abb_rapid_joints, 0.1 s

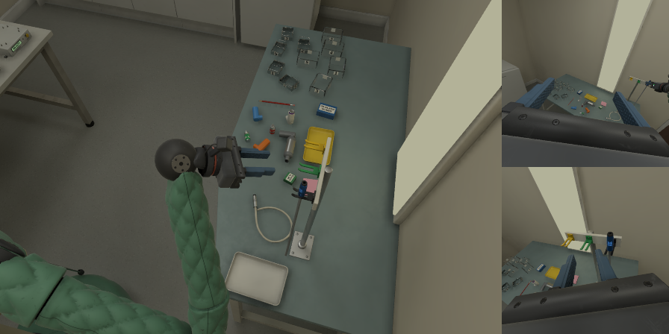R joints 3 62 38 134 -162 107 43, 517 -727 587, 53 -77 -36, -82 -57 2, 37. L joints 80 30 -35 117 -111 66 20, 700 -4 815, 57 -81 -16, -82 -56 -10, 110. Torso joints 688. Camera 89 -863 1279, 49 20 -85, 38 -92 0
T_ROB_R: MoveAbsJ [3.4,61.8,38.0,133.5,-161.9,106.8,42.8], vmax, fine, tool0;
T_ROB_R: g_MoveTo 37.0;
T_ROB_L: MoveAbsJ [80.4,30.0,-34.8,117.4,-111.3,65.5,20.3], vmax, fine, tool0;
T_ROB_L: g_MoveTo 110.0;
Set_torso [687.8];

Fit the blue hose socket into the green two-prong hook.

T_ROB_R: MoveAbsJ [-4.2,62.4,42.3,134.0,-163.8,104.3,46.3], vmax, fine, tool0;
T_ROB_L: MoveAbsJ [80.4,29.9,-34.8,117.5,-111.4,65.6,20.3], vmax, fine, tool0;
